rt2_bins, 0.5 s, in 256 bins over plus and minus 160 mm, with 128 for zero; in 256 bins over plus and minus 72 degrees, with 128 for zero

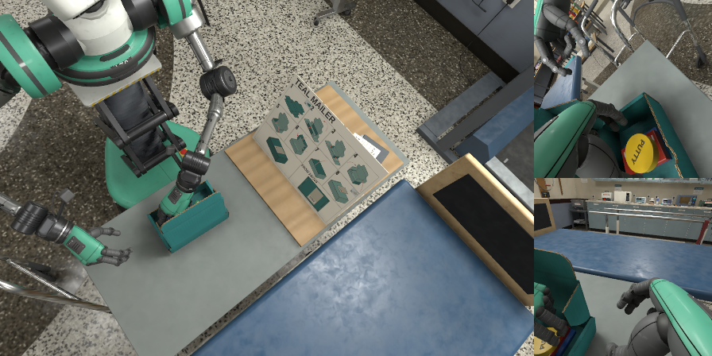R 513 -284 174, 16 57 -81, 99 -8 13, 49, tips 15 15 124, 24 79 126, 7 79 126, -10 40 66, -21 40 59. L 509 -112 87, 17 1 -99, -6 100 0, 69, tips 15 -4 124, 24 -89 126, 6 -89 126, -10 -40 64, -22 -40 57. Base. Camera 837 -186 1141, -21 32 -92, 64 76 12

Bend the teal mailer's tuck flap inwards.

0 128 128 128 128 128 128 135 128 130 129 128 126 129 128 126 128 128 128 128 128 128 128 126 130 131 128 128 128 79 128 126 128 128 129 128 128 131 128 128 128 128 128 129 130 128 128 128
